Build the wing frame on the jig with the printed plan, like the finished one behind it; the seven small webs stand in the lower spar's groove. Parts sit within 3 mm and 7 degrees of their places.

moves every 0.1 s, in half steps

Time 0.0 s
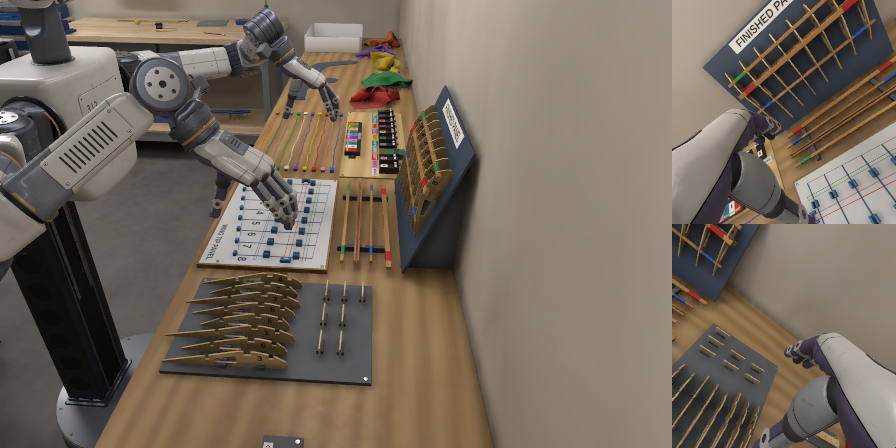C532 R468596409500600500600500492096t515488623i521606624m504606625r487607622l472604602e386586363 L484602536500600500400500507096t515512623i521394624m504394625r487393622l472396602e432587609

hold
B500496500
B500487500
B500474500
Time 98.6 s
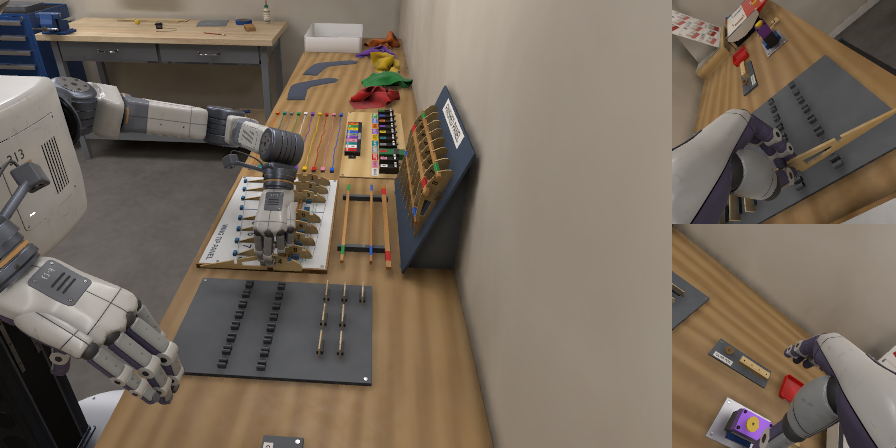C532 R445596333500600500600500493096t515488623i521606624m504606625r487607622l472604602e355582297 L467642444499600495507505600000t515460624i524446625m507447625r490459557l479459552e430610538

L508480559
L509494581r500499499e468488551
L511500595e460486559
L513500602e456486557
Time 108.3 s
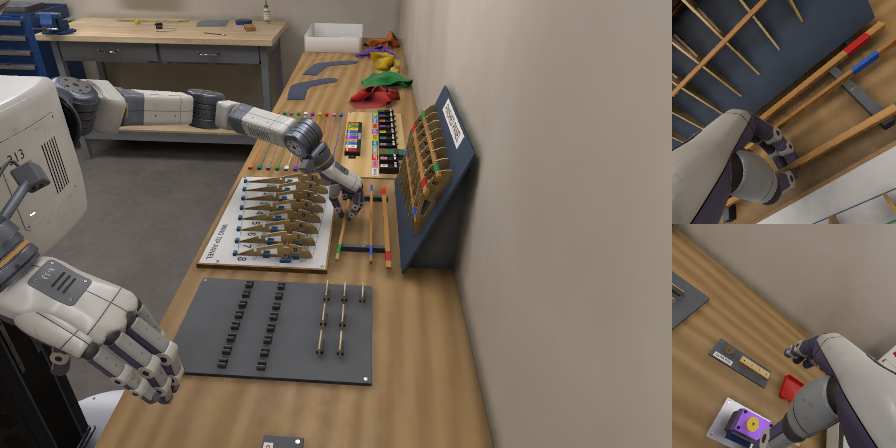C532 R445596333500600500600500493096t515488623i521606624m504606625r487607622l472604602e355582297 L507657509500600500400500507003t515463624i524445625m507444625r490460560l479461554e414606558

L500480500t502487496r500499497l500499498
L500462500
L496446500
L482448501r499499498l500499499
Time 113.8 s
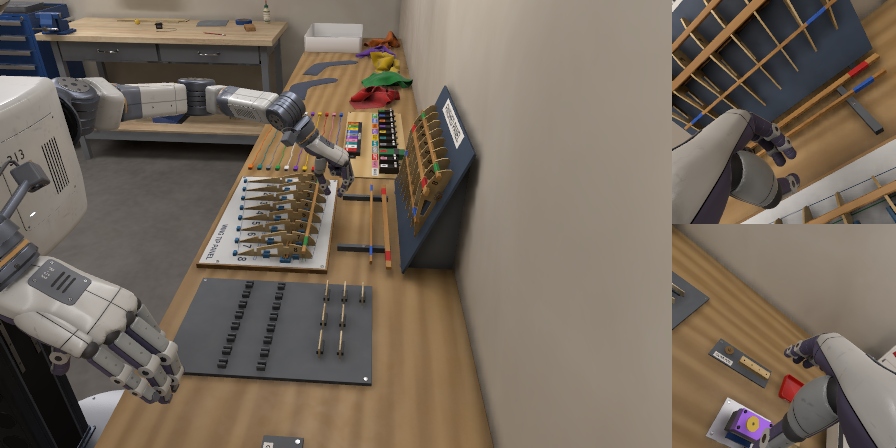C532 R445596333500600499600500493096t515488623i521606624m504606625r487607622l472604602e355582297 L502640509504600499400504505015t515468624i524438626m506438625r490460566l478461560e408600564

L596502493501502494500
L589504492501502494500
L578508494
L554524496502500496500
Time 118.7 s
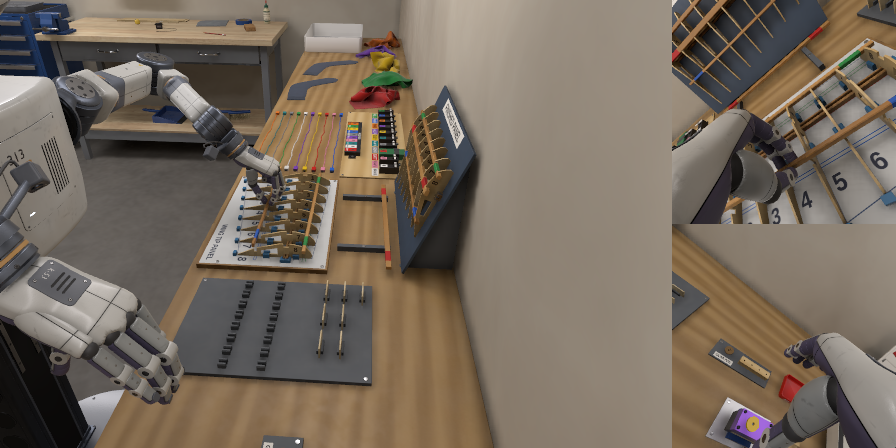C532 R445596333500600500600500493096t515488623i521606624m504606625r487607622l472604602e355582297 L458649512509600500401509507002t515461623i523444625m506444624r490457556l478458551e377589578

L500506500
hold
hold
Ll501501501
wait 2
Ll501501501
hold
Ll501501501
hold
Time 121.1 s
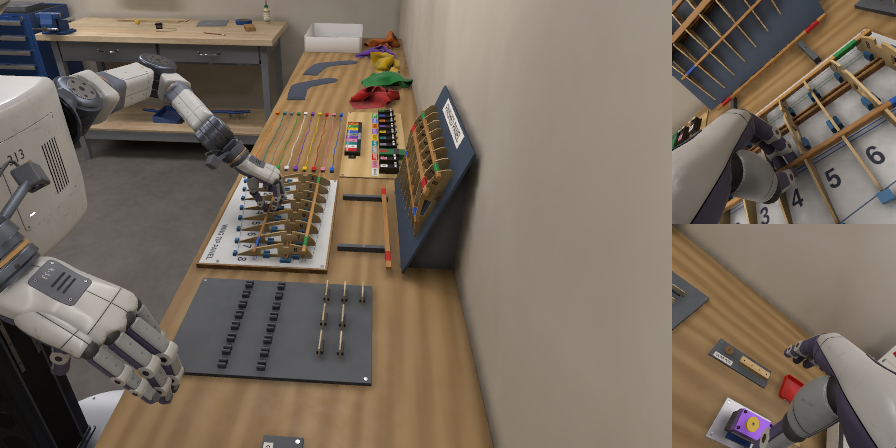C532 R445596333500600500600500493096t515488623i521606624m504606625r487607622l472604602e355582297 L458654512509600499401509507002t515461623i523444625m506444624r490456556l479460552e378591578

hold
Lt501493498i499504499m500503499l500501501
Lt500497499i500501499m500501499
Lt500501500i500499500m500499500l500499500
Lt500502500i500498500m500498500l500499500
Lm500498500
Li500499500l501500500
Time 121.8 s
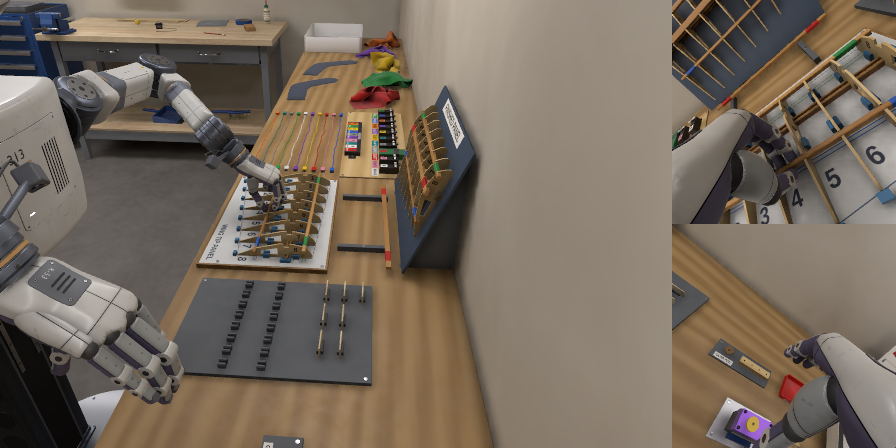C532 R445596333500600500600500493096t515488623i521606624m504606625r487607622l472604602e355582297 L458654512509600499401509506006t515463623i523443625m506442625r490456556l478460552e378591578

hold
L500490500t500502500i500498500m500499500r500502504l501500502
L500478500t500503501m500498501r500503506
L501458498r500501504l500501505
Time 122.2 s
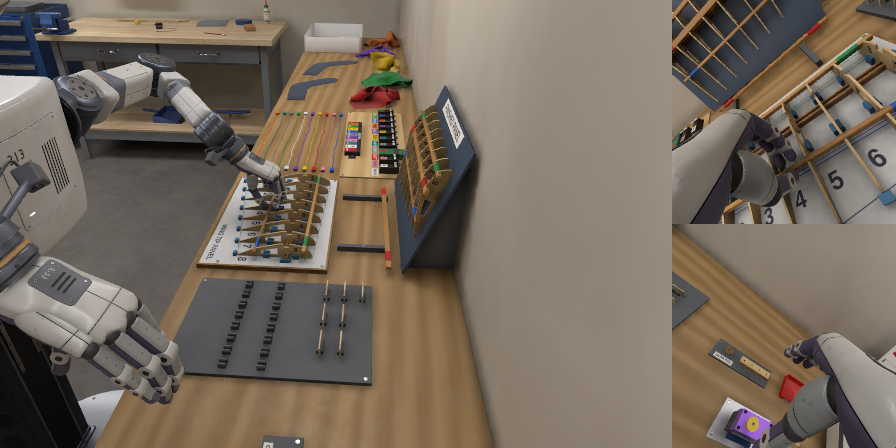C532 R445596333500600500600500493096t515488623i521606624m504606625r487607622l472604602e355582297 L458651512509600499401509506010t515465624i523441625m506440625r490459560l479460554e377590578

L502442495t500502501r500503504
L512442483r500502503l500500504
L523456469r500501503
L540476446i501499501r500500502e574536477
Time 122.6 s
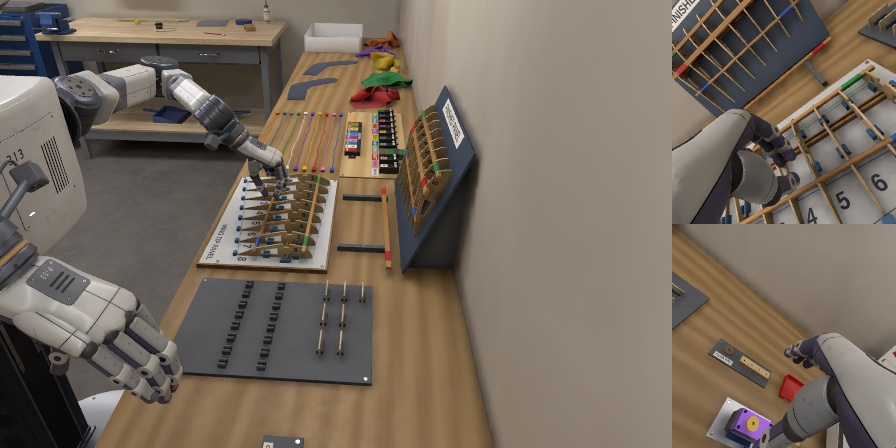C532 R445596333500600499600500493096t515488623i521606624m504606625r487607622l472604602e355582297 L462641507509600499401509506012t515467625i523440625m506440625r490461564l478461559e381591577

L553492427e598548463
L561500416r500499502e610554447
L563502410501500503500e610552436
L563500410e607538426
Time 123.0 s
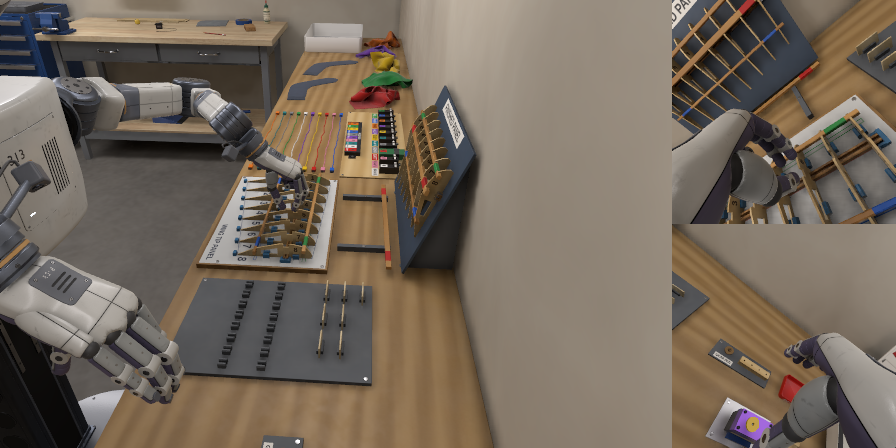C532 R445596333500600499600500493096t515488623i521606624m504606625r487607622l472604602e355582297 L475640489507600499400507507012t515467625i524439626m506440625r490460566l478461559e403601566

L563500410
L563500410
L563500410500500500500
L563500410
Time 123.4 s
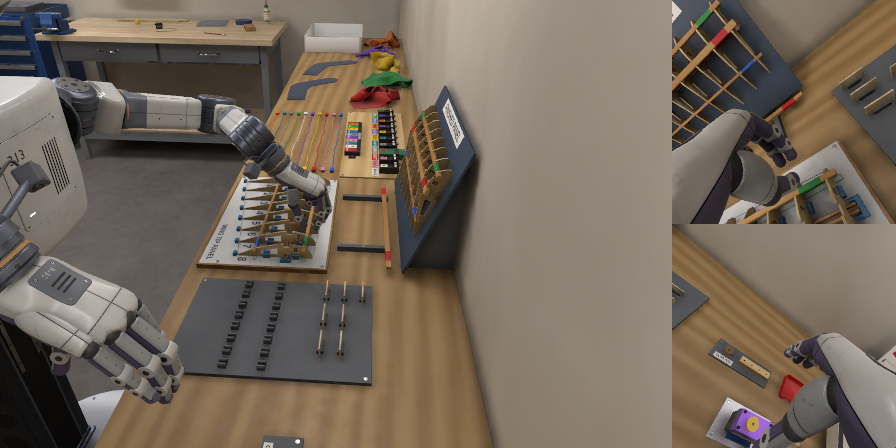C532 R445596333500600499600500493096t515488623i521606624m504606625r487607622l472604602e355582297 L488640470507600499400507507012t515467625i524439626m506440625r490460566l478461559e422607549

L565500411500500500500
L565500411
L563500410500500500500e552496405
L562500412e546490404
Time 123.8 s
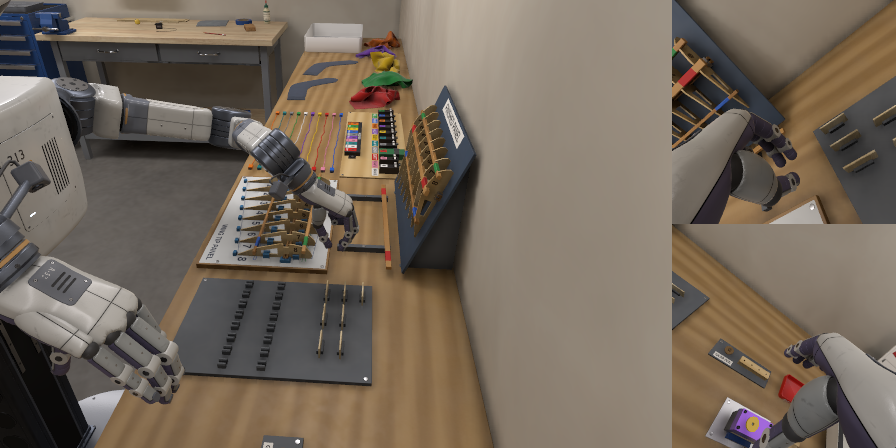C532 R445596333500600499600500493096t515488623i521606624m504606625r487607622l472604602e355582297 L502640451506600499400506507012t515467625i524439626m506440625r490460566l478461559e435608529

L561500414500498500500e540486404
L555508424
L546516437
L528534462
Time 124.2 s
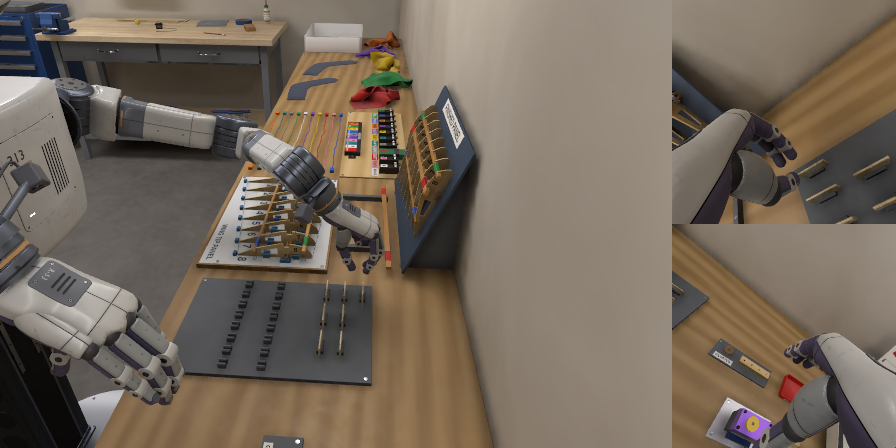C532 R445596333500600499600500493096t515488623i521606624m504606625r487607622l472604602e355582297 L513643436505600500400505506012t515467625i524439626m506440625r490460566l478461559e442606510

L515546482498500499500
L507544494
L503530499
L500514500
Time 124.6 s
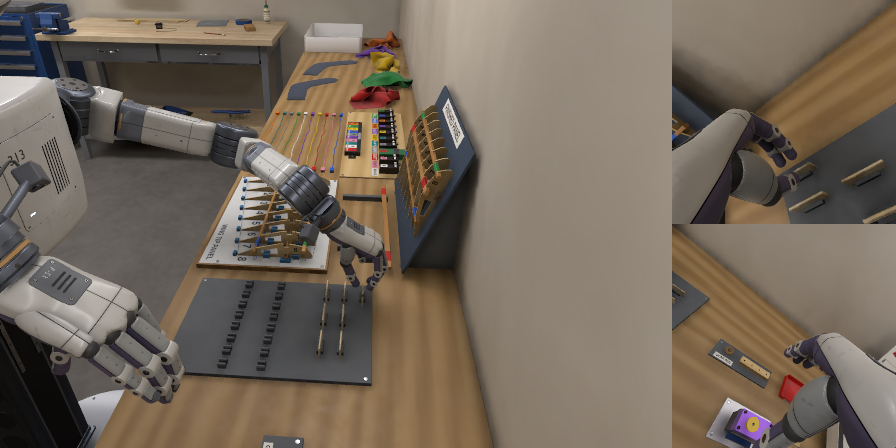C532 R445596333500600499600500493096t515488623i521606624m504606625r487607622l472604602e355582297 L514651434505600499400505506012t515467625i524439626m506440625r490460566l478461559e442610506

hold
hold
hold
L501506503
L501510503
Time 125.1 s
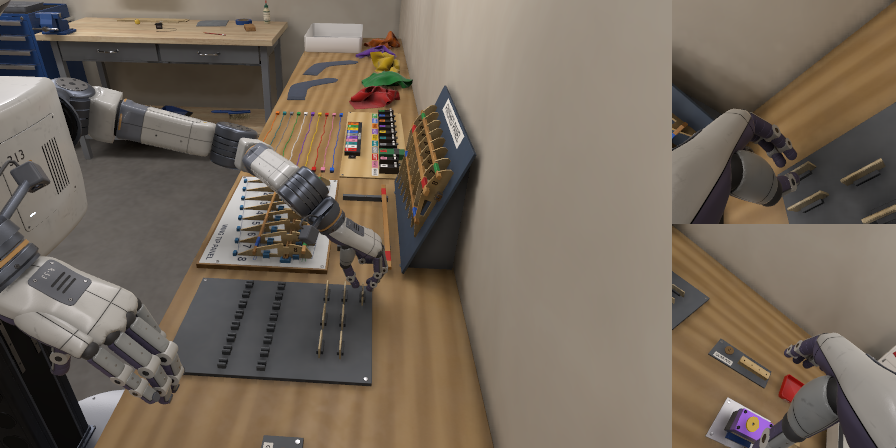C532 R445596333500600500600500493096t515488623i521606624m504606625r487607622l472604602e355582297 L514651434505600499400505506012t515467625i524439626m506440625r490460566l478461559e441611506

L499518502500502500500
L500522500
L500520500
L500512500
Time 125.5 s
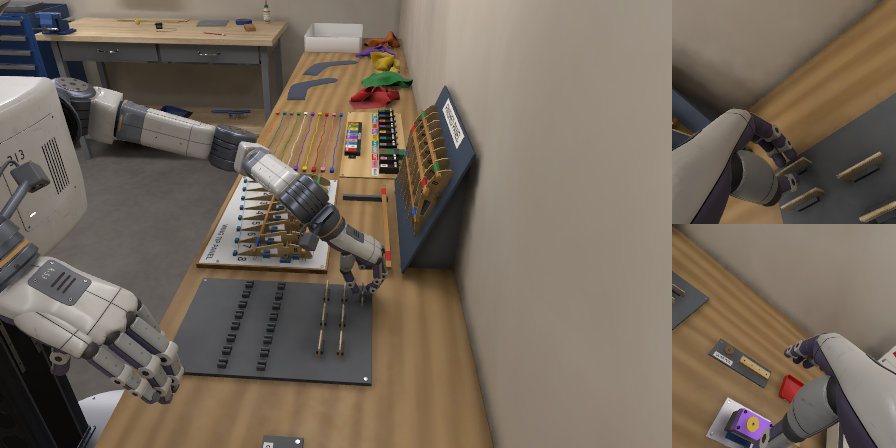C532 R445596333500600500600500493096t515488623i521606624m504606625r487607622l472604602e355582297 L514655434505600499400505507012t515467625i524439626m506440625r490460566l478461559e441613507

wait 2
L500500500
hold
Lt500494500i500507500m500505500
hold
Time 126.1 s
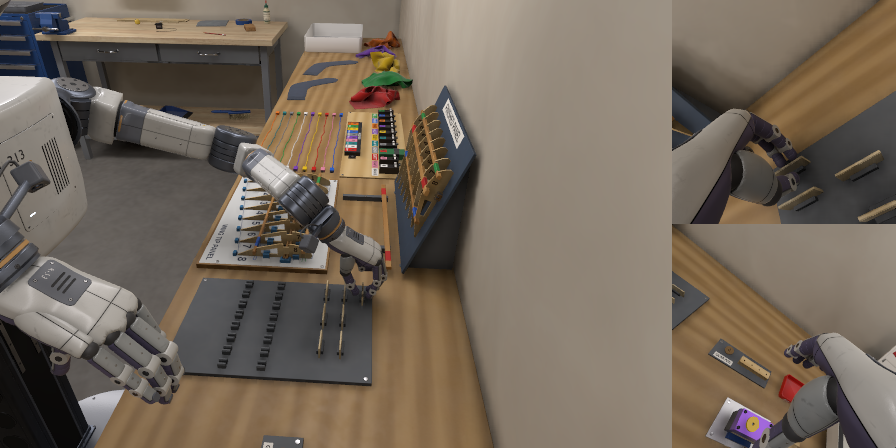C532 R445596333500600500600500493096t515488623i521606624m504606625r487607622l472604602e355582297 L514656435505600499400505507010t515466625i524441626m506441626r490460566l478461559e441613507

Lt500494500i499508499m500506500
Lt500495500i499506499m500506500
Lt500498499i499503499m500501499
Lt501493497i499504498m500502498r500500499
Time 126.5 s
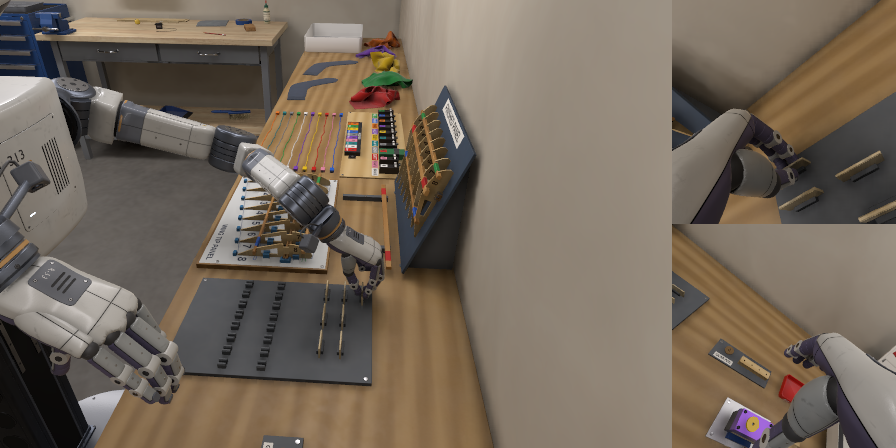C532 R445596333500600500600500493096t515488623i521606624m504606625r487607622l472604602e355582297 L514656435505600499400505507000t515462625i524447626m506446626r490460566l478461559e441613507

Lt501487495i498506497m500504497r500500497l501500497
Lt501485494i498508497m499506497
Lr500500497
Lt502487495r500500497l501500498
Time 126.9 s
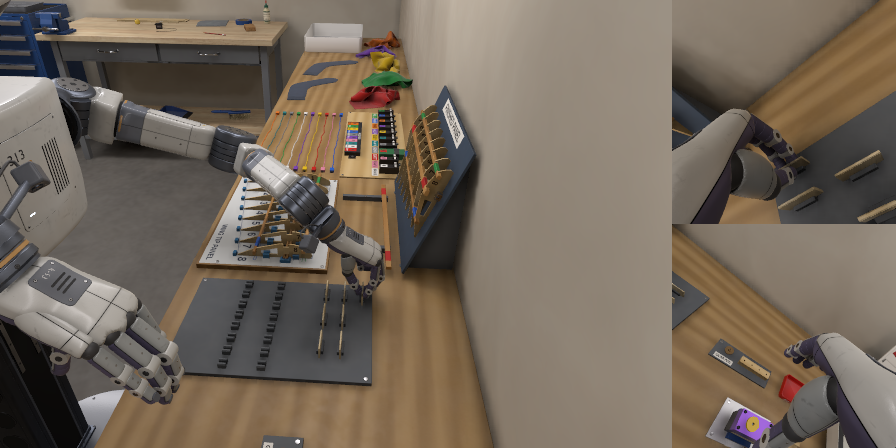C532 R445596333500600500600500493096t515488623i521606624m504606625r487607622l472604602e355582297 L514656434505600499400505507000t515459624i524446626m506446625r490460563l479460557e441613507

Lm500506497l501500498
L500498500r500500497l500500498
L500496500
L500488500r500499497l500500498
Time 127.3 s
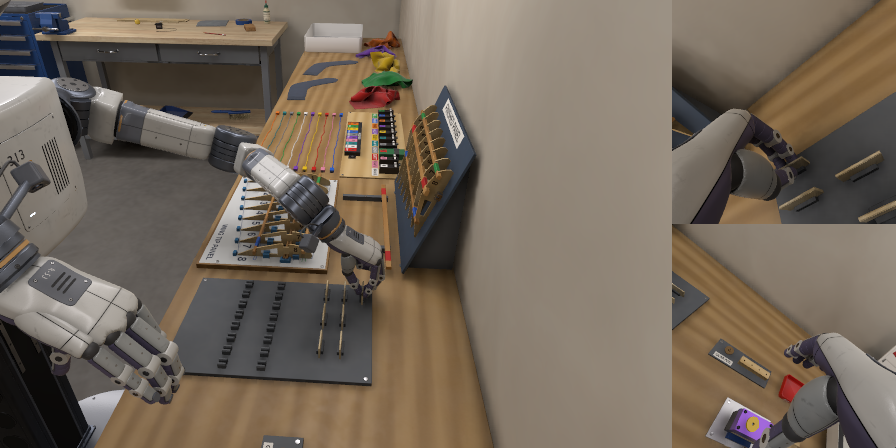C532 R445596333500600500600500493096t515488623i521606624m504606625r487607622l472604602e355582297 L514655434505600499400505507000t515459624i524447626m506446625r490460560l479460554e441613507

L500480500
L500462500
L499446502502502501500r500499498l500499499e509468504
L493442510
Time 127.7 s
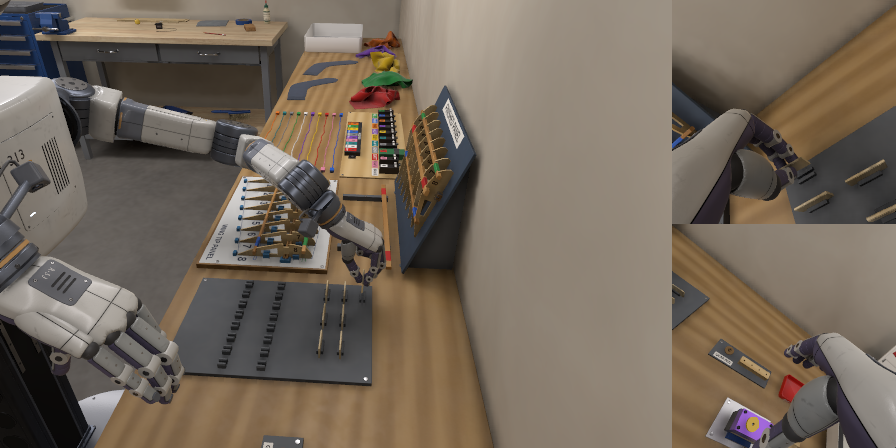C532 R445596333500600500600500493096t515488623i521606624m504606625r487607622l472604602e355582297 L514648434505600499400505507000t515460624i524447626m506446625r490459558l479460552e442609507

L484456521500504500500
L468474541500508500500r499499499l500499499
L457490560500512500500
L446498574500516500500
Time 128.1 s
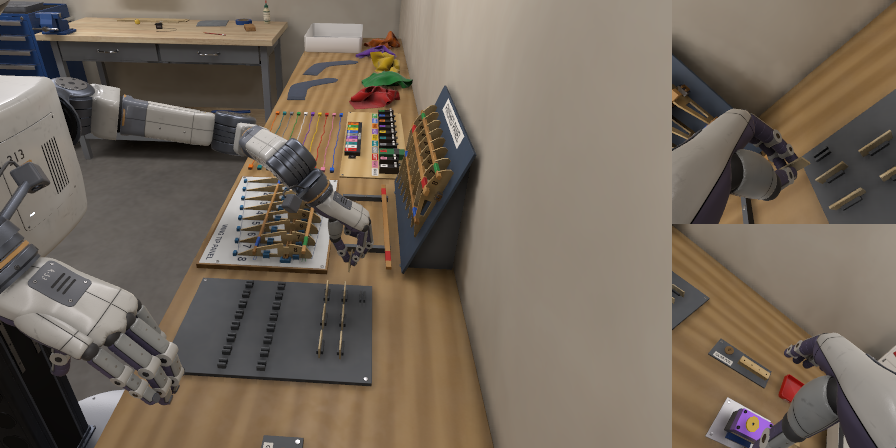C532 R445596333500600500600500493096t515488623i521606624m504606625r487607622l472604602e355582297 L506642444506600499401506514000t515460624i524447626m506446625r490458556l478459551e440607518

L438500584500516500500
L433500584499516502500e451494607
L435500585499518502500e444490604
L435500585501518503500
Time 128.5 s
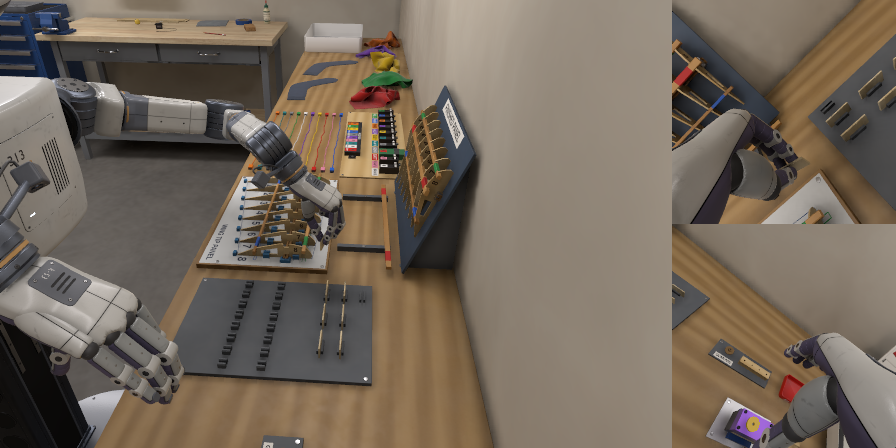C532 R445596333500600500600500493096t515488623i521606624m504606625r487607622l472604602e355583297 L494641460506600498403506525000t515460624i524447626m506446625r490458556l478459551e429607540

L434500586501518503500
L437500585499516502500
L438500582500516500500
L447504568500512500500
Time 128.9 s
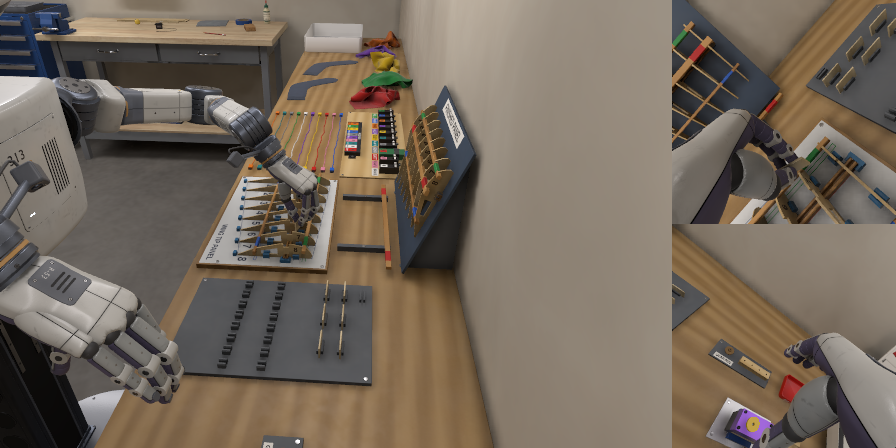C532 R445596333500600500600500493096t515488623i521606624m504606625r487607622l472604602e355582297 L479641480506600498408506538000t515460624i524447626m506446625r490458556l478459551e413604559

L460508554499508502500
L477514531
L490516513
L497512503
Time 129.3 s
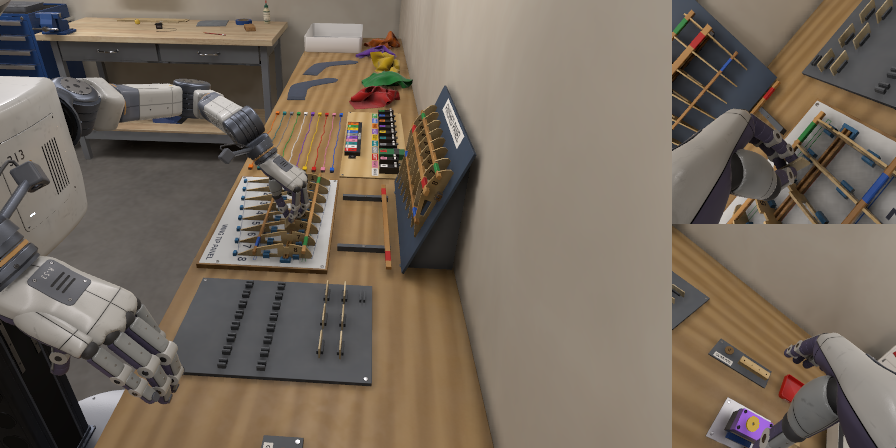C532 R445596333500600500600500493096t515488623i521606624m504606625r487607622l472604602e355583297 L474644486505600497408505540000t515460624i524447626m506446625r490458556l478459551e404602566

L501506503502500501500
hold
L500500500
hold
L500502500496496498500
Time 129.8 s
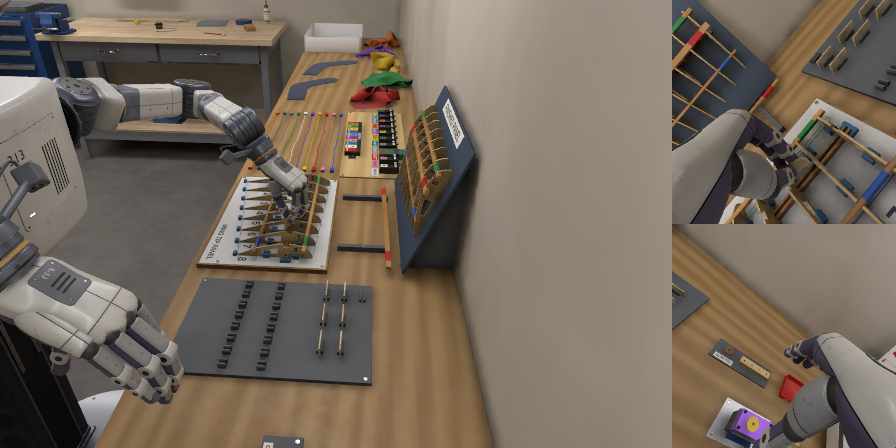C532 R445596333500600500600500493096t515488623i521606624m504606625r487607622l472604602e355583297 L474645486504600498408505540000t515460624i524447626m506446625r490458556l478459551e404602566

L502506501492492498500
L502508501
L500510500
L498512499
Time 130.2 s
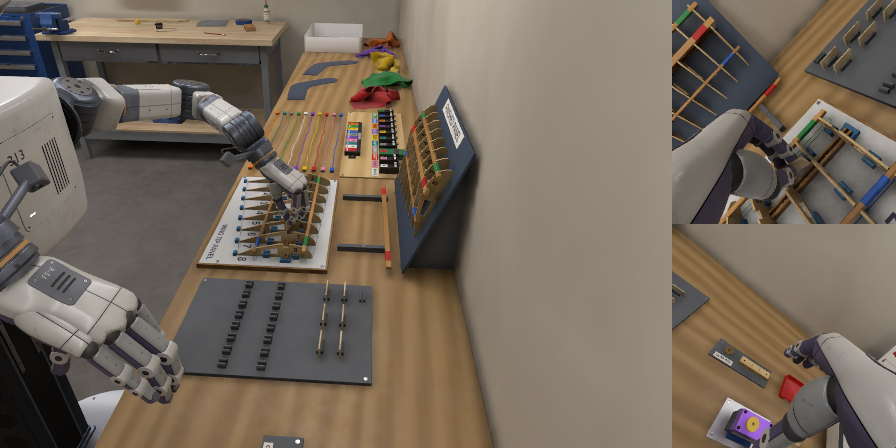C532 R445596333500600500600500493096t515488623i521606624m504606625r487607622l472604602e355583297 L474646486505600495407507537000t515460624i524447626m506446625r490458556l478459551e402603567

L500512500
L500510500t501488496r500499500
L500510500500498500500
L500510500500492500500
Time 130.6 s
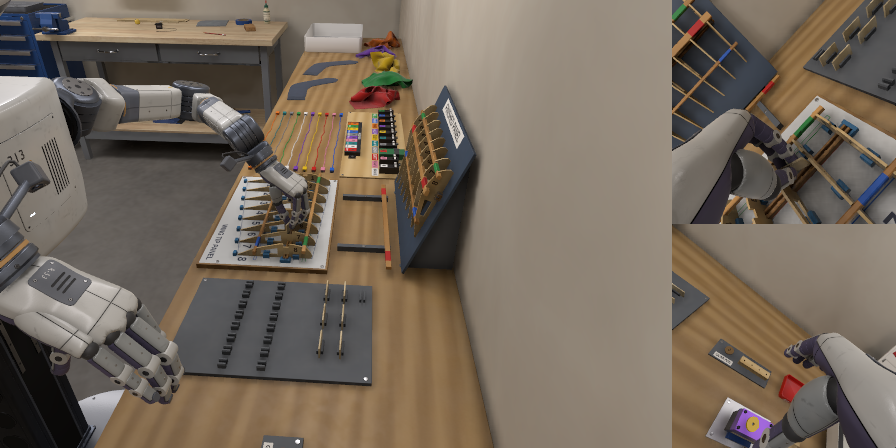C532 R445596333500600500600500493096t515488623i521606624m504606625r487607622l472604602e355583297 L474649486505600495407507535000t515460624i524447626m506446625r490457556l478459551e402604567

L500510500500484500500
L500510500500476500500
L500510500500470500500e514508489
L499510497500468500500
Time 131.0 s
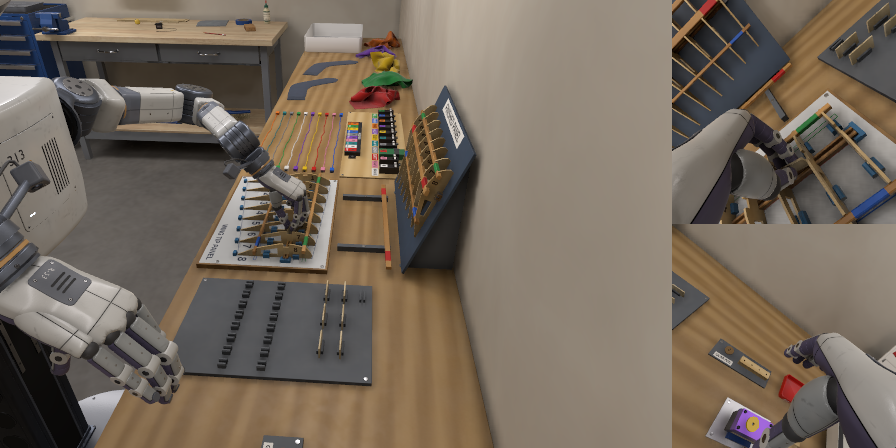C532 R445596333500600500600500493096t515488623i521606624m504606625r487607622l472604602e355582297 L474651486506600496402507517000t515460624i524447626m506446625r490457556l478459551e404606565

L499510497500468500500
L500512500502476501500
L500512500502488501500
L500512500
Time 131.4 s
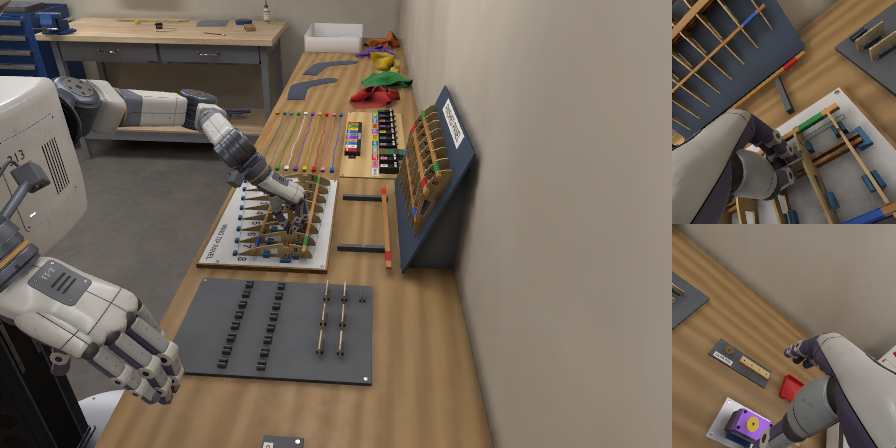C532 R445596333500600500600500493096t515488623i521606624m504606625r487607622l472604602e355582297 L474653486506600497400506503000t515460624i524447626m506446625r490457556l478459551e407609562

L500510500500498500500
L500508500
hold
hold
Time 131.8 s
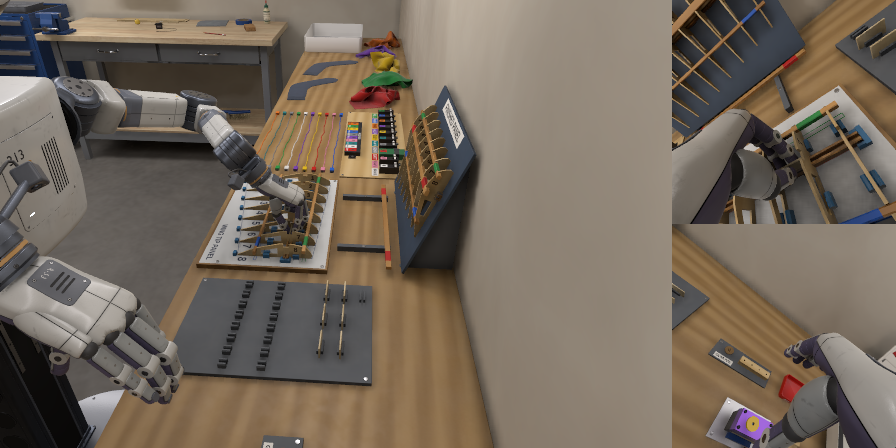C532 R445596333500600500600500493096t515488623i521606624m504606625r487607622l472604602e355582297 L474654486506600497400506502000t515460624i524447626m506446625r490457556l478459551e407610562

Lt502489496i499507497m500505498
Lt501495498i499503499m500502499
Lt500501500i500499500m500499500
Lt500502500i500497500m500497500
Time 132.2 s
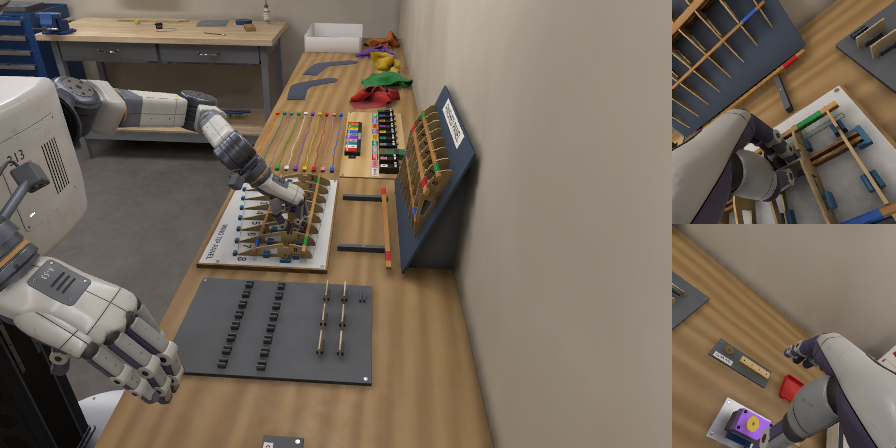C532 R445596333500600500600500493096t515488623i521606624m504606625r487607622l472604602e355582297 L474654486506600497400506502000t515461624i524447626m506445625r490457556l478459551e407610562

Lt500504500i500495500m500495500
hold
Li500496500m500499500r500501502l500501501
Lm500500501r500503503
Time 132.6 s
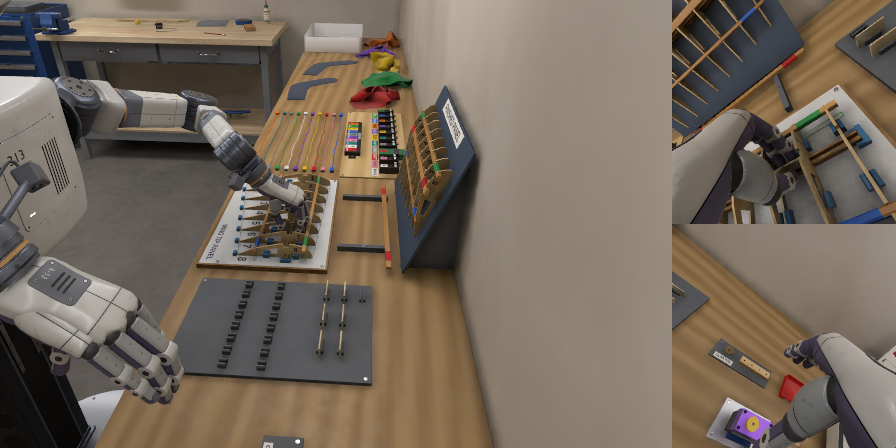C532 R445596333500600500600500493096t515488623i521606624m504606625r487607622l472604602e355582297 L474655486506600497400506502008t515465624i524441625m506441625r490458557l478459552e407610562

L500498500t500501500i500499500r500502506l501502505
L500492500r500501505l501501504
L500484500
L500466500r500500502l500500502
